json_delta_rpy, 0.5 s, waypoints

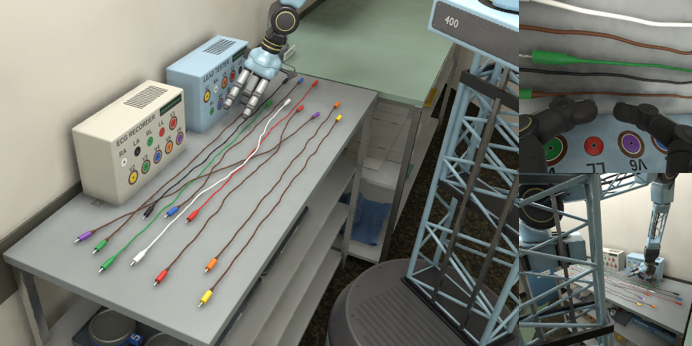R 343 -601 27, 33 -11 -94, 71 69 17, 16, tips 0 -21 158, 30 125 156, 0 19 160, -30 125 157. Base. Camera 1052 678 790, -42 -70 -57, -87 49 4

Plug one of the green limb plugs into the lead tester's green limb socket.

{"arm": {"position": {"x": -5.9, "y": -3.9, "z": -19.5}, "rotation": {"roll": -0.1, "pitch": -0.1, "yaw": 0.0}, "thumb": {"thumb_x": 0.0, "thumb_y": 0.1, "thumb_z": 0.0}, "index": {"index_x": 0.0, "index_y": 0.6, "index_z": -0.6}, "middle": {"middle_x": 0.0, "middle_y": 0.3, "middle_z": 0.2}, "ring": {"ring_x": 0.0, "ring_y": 0.6, "ring_z": -0.6}}, "base": {"forward": 0.1, "left": 0.0, "turn_left": 0.0}}
